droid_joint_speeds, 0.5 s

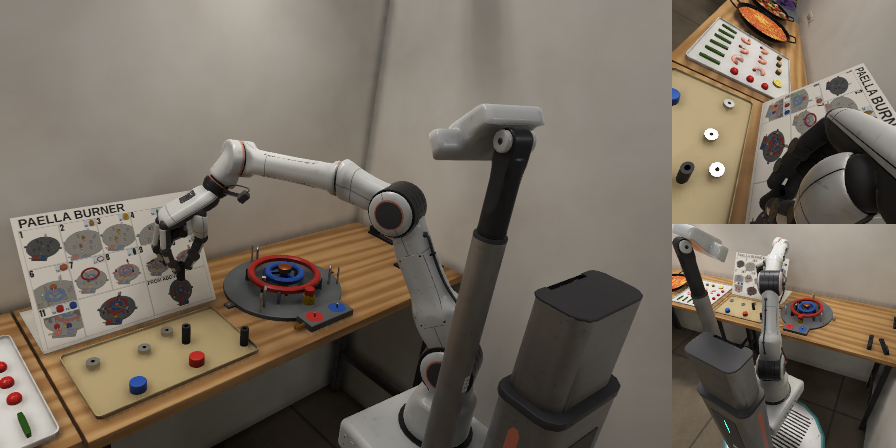R joints -26 24 70 11 76 -82, 597 400 149, 0 1 -100, 20 98 1, 8, tips 22 52 176, 33 81 178, 8 80 177, -14 61 80, -31 59 73. Torso joints 301. Base. Camera -480 796 760, 72 -57 -39, -58 -81 12

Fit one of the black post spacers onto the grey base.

[0.39, 0.09, -0.13, -0.02, 0.31, -0.44, 1.00, 0.000, 0.000, 0.000, 0.000, 0.000, 0.000, 0.000, 0.000, 0.000, 0.000, 0.000, 0.000, 0.000, 0.000, 0.000, 0.000, 0.000, 0.000, 0.000]
